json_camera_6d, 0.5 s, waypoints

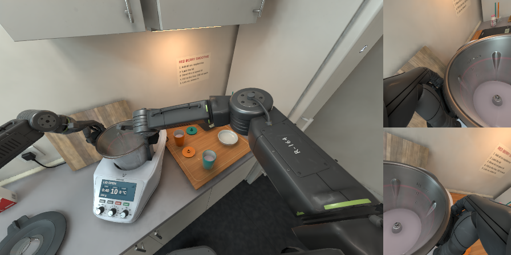R -194 46 571, -25 72 64, 2 -66 75, 65, tips 6 0 104, 12 78 105, 2 78 105, -11 77 102, -23 74 92. L -410 42 574, 24 73 64, -2 66 -75, 66, tips 6 1 104, 13 -78 105, 2 -78 105, -11 -78 102, -23 -77 91. Base. Head -7 43. Camera 706, 0 -73 -68
{"right": {"position": [-0.194, 0.046, 0.571], "rotation": [-0.969, -0.200, -0.145, 0.024, -0.660, 0.751], "gripper": 0.065, "thumb": [0.006, 0.000, 0.104], "index": [0.012, 0.078, 0.105], "middle": [0.002, 0.078, 0.105], "ring": [-0.011, 0.077, 0.102], "little": [-0.023, 0.074, 0.092]}, "left": {"position": [-0.410, 0.042, 0.574], "rotation": [0.970, -0.165, -0.177, -0.025, 0.659, -0.752], "gripper": 0.066, "thumb": [0.006, 0.001, 0.104], "index": [0.013, -0.078, 0.105], "middle": [0.002, -0.078, 0.105], "ring": [-0.011, -0.078, 0.102], "little": [-0.023, -0.077, 0.091]}, "base": [0.000, 0.000, 0.000], "head": [-0.121, 0.751]}

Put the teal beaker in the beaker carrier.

{"right": {"position": [-0.186, 0.037, 0.561], "rotation": [-0.969, -0.199, -0.145, 0.022, -0.659, 0.751], "gripper": 0.078, "thumb": [0.012, -0.007, 0.105], "index": [0.017, 0.085, 0.105], "middle": [0.003, 0.085, 0.105], "ring": [-0.011, 0.084, 0.102], "little": [-0.023, 0.083, 0.088]}, "left": {"position": [-0.418, 0.031, 0.564], "rotation": [0.970, -0.164, -0.178, -0.026, 0.658, -0.752], "gripper": 0.078, "thumb": [0.012, 0.006, 0.105], "index": [0.016, -0.085, 0.105], "middle": [0.003, -0.085, 0.105], "ring": [-0.011, -0.085, 0.102], "little": [-0.024, -0.085, 0.087]}, "base": [0.000, 0.000, 0.000], "head": [-0.119, 0.751]}
